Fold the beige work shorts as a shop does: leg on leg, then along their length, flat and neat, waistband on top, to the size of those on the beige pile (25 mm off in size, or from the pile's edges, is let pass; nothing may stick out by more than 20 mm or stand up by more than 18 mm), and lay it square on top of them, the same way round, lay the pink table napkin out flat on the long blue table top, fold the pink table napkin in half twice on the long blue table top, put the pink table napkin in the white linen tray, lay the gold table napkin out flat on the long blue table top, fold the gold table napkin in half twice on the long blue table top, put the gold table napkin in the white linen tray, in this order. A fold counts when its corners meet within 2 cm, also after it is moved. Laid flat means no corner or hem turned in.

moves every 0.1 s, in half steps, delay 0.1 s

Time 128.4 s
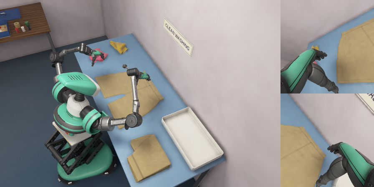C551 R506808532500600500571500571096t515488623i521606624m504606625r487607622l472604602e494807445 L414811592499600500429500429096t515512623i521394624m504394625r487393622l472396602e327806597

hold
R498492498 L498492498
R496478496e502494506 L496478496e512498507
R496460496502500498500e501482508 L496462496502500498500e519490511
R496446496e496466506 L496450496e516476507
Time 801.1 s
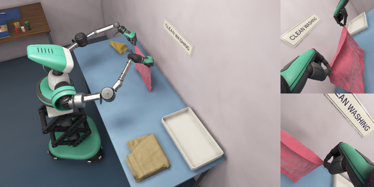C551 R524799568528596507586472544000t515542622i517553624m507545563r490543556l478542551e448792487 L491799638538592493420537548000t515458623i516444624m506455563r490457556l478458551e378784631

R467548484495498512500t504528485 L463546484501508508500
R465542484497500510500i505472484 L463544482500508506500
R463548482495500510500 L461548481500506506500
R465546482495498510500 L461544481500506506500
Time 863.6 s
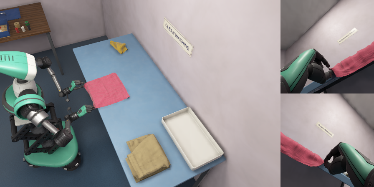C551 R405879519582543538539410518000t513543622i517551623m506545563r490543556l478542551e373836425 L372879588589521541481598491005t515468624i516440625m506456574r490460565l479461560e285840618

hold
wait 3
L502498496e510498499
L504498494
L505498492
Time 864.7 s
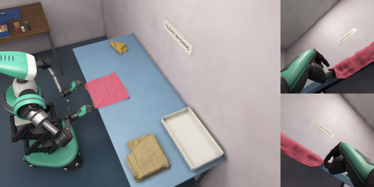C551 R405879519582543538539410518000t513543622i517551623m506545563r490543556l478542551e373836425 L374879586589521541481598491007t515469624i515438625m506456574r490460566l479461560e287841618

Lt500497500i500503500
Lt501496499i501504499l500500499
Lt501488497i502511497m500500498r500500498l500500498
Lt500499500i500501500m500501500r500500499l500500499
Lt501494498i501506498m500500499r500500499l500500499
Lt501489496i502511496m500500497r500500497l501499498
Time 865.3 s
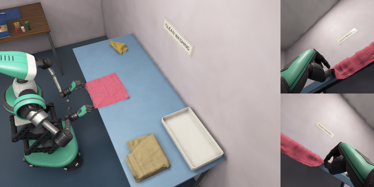C551 R405879519582543538539410518000t513543622i517551623m506545563r490543556l478542551e373836425 L374879586589521541481598491000t515461623i517446624m506456573r490460565l478461559e287841618

Lt502484494i503515493m500500497
Lt499505502i498494502m500500502r500500502l500500502
Lt499503503i498497503
Lt499502502
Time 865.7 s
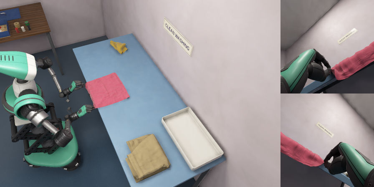C551 R405879519582543538539410518000t513543622i517551623m506545563r490543556l478542551e373836425 L374879586589521541481598491000t516459622i518448623m506457572r490460563l479460557e287841618

Lt500498501i500503501
Lt500495500i501506499
Lt500495500i501507498
Lt500495500i501506498
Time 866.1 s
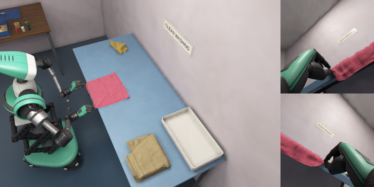C551 R405879519582543538539410518000t513543622i517551623m506545563r490543556l478542551e373836425 L374879586589521541481598491000t515460625i516447626m506456574r490460566l478461560e287841618

Lt500494500
Lt501493499
hold
hold
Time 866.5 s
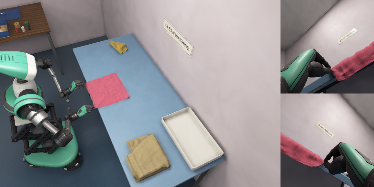C551 R405879519582543538539410518000t513543622i517551623m506545563r490543556l478542551e373836425 L374879586589521541481598491000t514459626i516448626m506456574r490460566l478461560e287841618

Lt500495499
Lt501488496i501508497m500500499r500500499l501500499
Lt503474490i504521491m500500497r500500497l501500498
Lt505463482i507532482l501500497
Lt506461480i508535479m500500497r500500497
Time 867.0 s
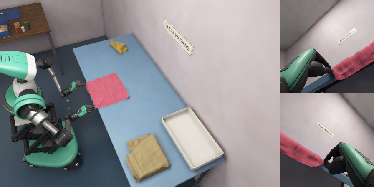C551 R405879519582543538539410518000t513543622i517551623m506545563r490543556l478542551e373836425 L374879586589521541481598491000t514457625i516447626m506456574r490460566l479461559e287841618

Lt506462480m500500497r500500497l500500497
Lm500500497r500500497
Li507534480m500500497r500500497l500500498
Lm500500497r500500497l501499498
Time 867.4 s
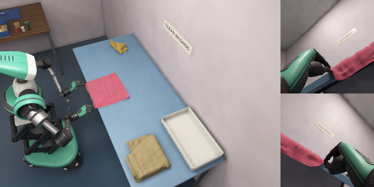C551 R405879519582543538539410518000t513543622i517551623m506545563r490543556l478542551e373836425 L374879586589521541481598491000t510454624i517448626m506455570r490460561l479461556e287841618

Lm500500497l501499498
Lm500500497r500499497l500499498
Lm500500497l500500498
Lm500500497l500499498
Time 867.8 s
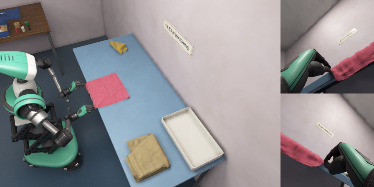C551 R405879519582543538539410518000t513543622i517551623m506545563r490543556l478542551e373836425 L374879586589521541481598491000t510453624i517448626m506455568r491460558l479460553e287841618

Lm500500497r499499499l500499499
Lm500500497
Lr499498499l500499499
hold
Lm500501498
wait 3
Lm500501498
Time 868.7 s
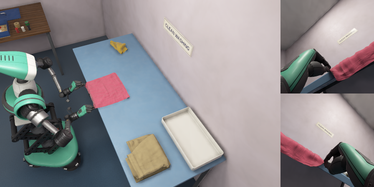C551 R405879519582543538539410518000t513543622i517551623m506545563r490543556l478542551e373836425 L374879586589521541481598491000t510453624i517448626m506454565r490457556l478458551e287841618

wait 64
L496498498t509468484i506531483r500500501l500500501
L492498497t507482492i503520491m500502503r500502503l501502504
L488498497t505504499i500501498m500502508r500502505l501502506
L486500497t504504500i500501500m500501506r500502508
L486502495t503508500i499495500m500500506
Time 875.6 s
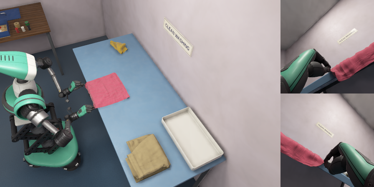C551 R405879519582543538539410518000t513543622i517551623m506545563r490543556l478542551e373836425 L372878585589521541481598491000t513456625i517447626m506456568r490459559l479460554e286841618

L486506495t501504500i499498500r500500504l500500502
L492512495t501508500i499494499r500500502
L498518496t500499500i500498499m500500501l500500502
L506520498t500504500i499493499
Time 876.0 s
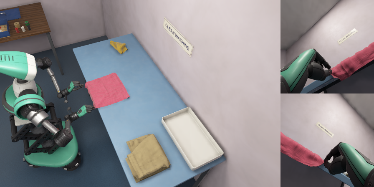C551 R405879519582543538539410518000t513543622i517551623m506545563r490543556l478542551e373836425 L370880584589521541481598491000t515463624i516446626m506456574r490460565l479460558e285842617

L510518499t500501500i500498500l500501501
L512512503t500507500i499493500
L512508505t500502500i499497500
L512504505t500507500i499493500
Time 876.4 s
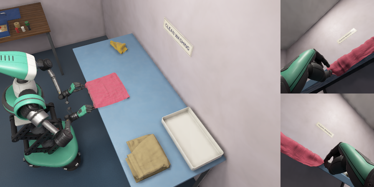C551 R405879519582543538539410518000t513543622i517551623m506545563r490543556l478542551e373836425 L371883584589521541481598491002t515466624i516441625m506456574r490460566l478460559e287844615

L508502503t500510500i499489500
L504500502t500516500i500484500
Lt500518500i500482500
Li500487500
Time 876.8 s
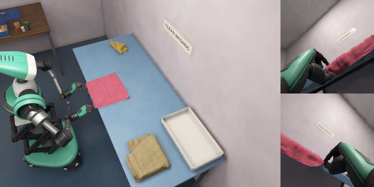C551 R405879519582543538539410518000t513543622i517551623m506545563r490543556l478542551e373836425 L373884585589521541481598491016t515475625i515432625m506456574r490460566l478461559e287844615

hold
hold
hold
L492494497498500502500t500499500i500501500
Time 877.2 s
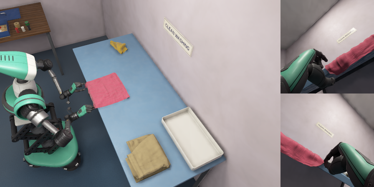C551 R405879519582543538539410518000t513543622i517551623m506545563r490543556l478542551e373836425 L373884585589521541481598491038t515490625i515416625m506456574r490460566l478461559e287844615

L486486493496500506500t500496500i500503500
L481474491495500512500t500495500
L479462491493500516500t501488499i501510500m500500498r500499498l501500499e480468527
L485452491491500521500t500497500i500504500m500501500r500499500l501500501e478460531
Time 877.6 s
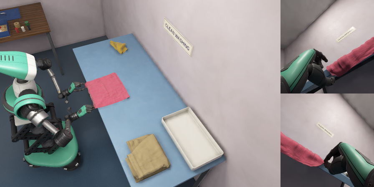C551 R405879519582543538539410518000t513543622i517551623m506545563r490543556l478542551e373836425 L371882584588524541478597489036t515488625i515418625m506456574r490460566l478461559e285842617

L496446494489500523500t500497500i500505500m500500501r500500501e476456530
L508442499490500525500t500501500m500500501l500500501e478456527
L518442505488500525500t501493499i501509499m500500499r500500499l500500499e482456525
L529446510488500525500t500499500i500502500m501500500r500500499l500500499e489458521
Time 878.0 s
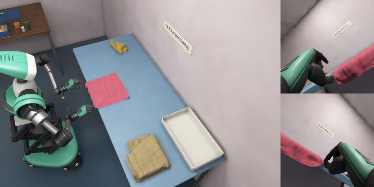C551 R405878519582543538539410518000t513543622i517551623m506545563r490543556l478542551e373836425 L369871583582543538461590482026t515482624i515425625m506456574r490460566l479461560e280833624

L537450514489500523500t500496500i500504500m500500501r501500500l501500500
L545466515489500523500t499497500i499503500m500500501r500500501l500500501
L549482517489500523500
L555492520489500521500t500496500
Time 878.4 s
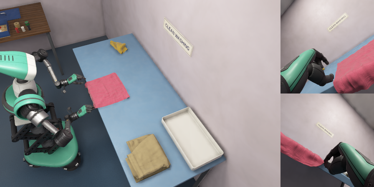C551 R405879519582543538539410518000t513543622i517551623m506545563r490543556l478542551e373836425 L376863585573560534446580475019t515477624i515430625m506457574r491460566l479461559e279825627

L560496522491500517500t501495499i501505499m500500499r500500499l500500499
L562498524493500514500t500500501i500501500m500499500r500500499l501500500e532484500
L562500524493500512500t500497500i500503500m500499500e534484500
L562502526495500512500t501490498i501510498m500500498r500500498l500500498e534488498
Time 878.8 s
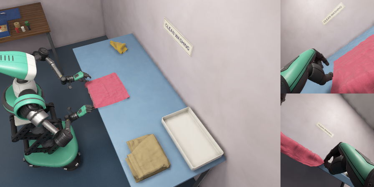C551 R405879519582543538539410518000t513543622i517551623m506545563r490543556l478542551e373836425 L388862589564571530436570470013t515473624i516434625m506457574r490460566l479461559e284822627

L562504524495500512500t500497500i500502500m500501500r500500501l499500500e534492496
L562500524495500512500t499503501i499496501m500500501r500500501l500500501e534492494
L562502524493500512500e536490492
L560504524493500512500l501500500e537490490
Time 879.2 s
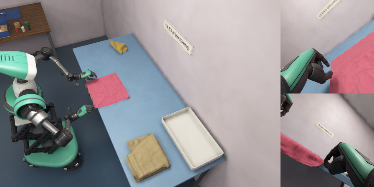C551 R405879519582543538539410518000t513543622i517551623m506545563r490543556l478542551e373836425 L401863594557578527429563468008t515470624i516437625m506457574r490460566l478461559e292820626

L560508524493500512500i500499500e539492487
L558516522495500510500t500501500e541498485
L555520520497500508500
L547526517498500506500
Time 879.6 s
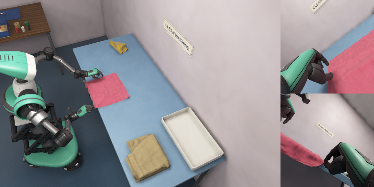C551 R405879519582543538539410518000t513543622i517551623m506545563r490543556l478542551e373836425 L414865599550584523424555465014t515473625i515433625m506456575r490460566l479461559e300818624

L539526514498500504500
L525524508498500504500
L512520505498500504500
L504512502
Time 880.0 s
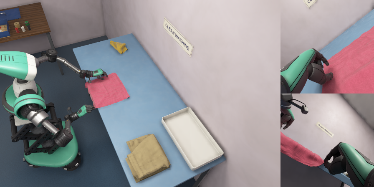C551 R405879519582543538539410518000t513543622i517551623m506545563r490543556l478542551e373836425 L422871602546586521422551464014t515474625i515433625m506456575r490460566l479461559e307820620

hold
hold
hold
hold
L500502500
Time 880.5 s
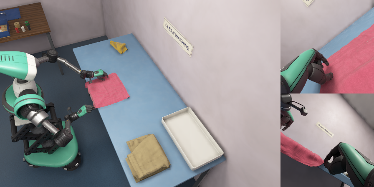C551 R405879519582543538539410518000t513543622i517551623m506545563r490543556l478542551e373836425 L423873602545587521421550464014t515474625i515433625m506456575r490460566l479461559e307821620

L500504500
L500504500
L500502500
L500504500
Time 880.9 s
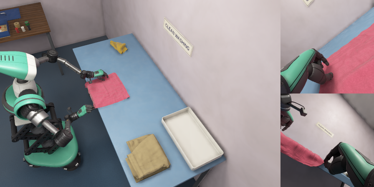C551 R405879519582543538539410518000t513543622i517551623m506545563r490543556l478542551e373836425 L423873602545587521421550464014t515474625i515433625m506456575r490460566l479461559e307821620

hold
L500506502
R500500500 Lt501501500
hold
Lt501502500
Lt501503500
hold
R504498500 Lt500504501
R510496499
R516496501 Lt500504501
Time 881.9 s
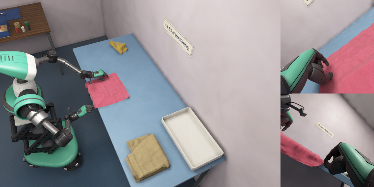C551 R405879518582543538539410518000t513543622i517551623m506545563r490543556l478542551e373836425 L423874602545587521421550464013t515472624i515433625m506456575r490460566l479461559e307821619

R518496501
R518496501 Lt500505501
R518494499
R514496499
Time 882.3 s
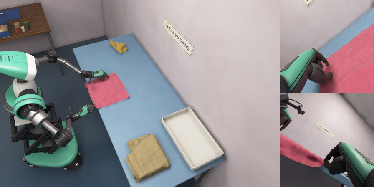C551 R408878519582543538539410518000t513543622i517551623m506545563r490543556l478542551e373835425 L423874602545587521421550464013t515472624i515433625m506456575r490460566l479461559e307821619

R508498499 Lt500505501
hold
Lt500506501
hold
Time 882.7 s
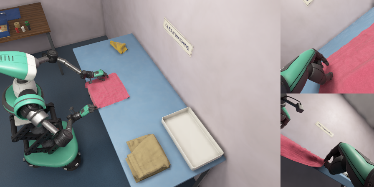C551 R410877518582543538539410518000t513543622i517551623m506545563r490543556l478542551e373834424 L423874602545587521421550464013t515473624i515433625m506456575r490460566l479461559e307821619

hold
L504504502
L508504503
L512506505t500506501
L514506507
L515506509t500504501
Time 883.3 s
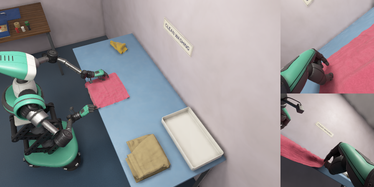C551 R410877518582543538539410518000t513543622i517551623m506545563r490543556l478542551e373834424 L424873603545587521421550464015t515475624i515433625m506456575r490460566l479461559e308821619

L514506507
L514506507
L514506507t500502501
hold
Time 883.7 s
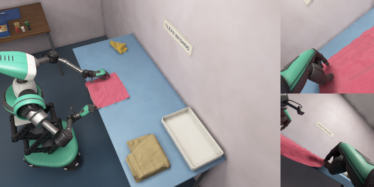C551 R410877518582543538539410518000t513543622i517551623m506545563r490543556l478542551e373834424 L427873604545587521421550464016t515476625i515433625m506456575r490460566l479461559e310821618

L504506504t500501500
Lt499501500
Lt499501500
hold
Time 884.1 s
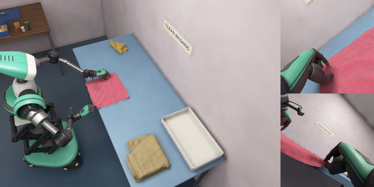C551 R410877518582543538539410518000t513543622i517551623m506545563r490543556l478542551e373834424 L428873605545587521421550464016t515475625i515433625m506456575r490460566l479461559e311821617

Lt499500500
hold
hold
hold
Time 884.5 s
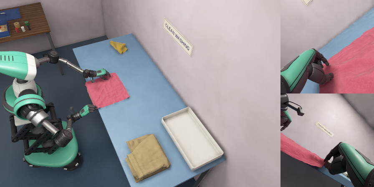C551 R410877518582543538539410518000t513543622i517551623m506545563r490543556l478542551e373834424 L428873605545587521421550464015t515474625i515433625m506456575r490460566l479461559e311821617

hold
Lt499500500
hold
hold
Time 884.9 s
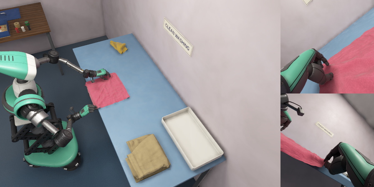C551 R410877518582543538539410518000t513543622i517551623m506545563r490543556l478542551e373834424 L428873605545587521421550464015t515474625i515433625m506456575r490460566l479461559e311821617

hold
hold
L500494500
L500488502502500498500
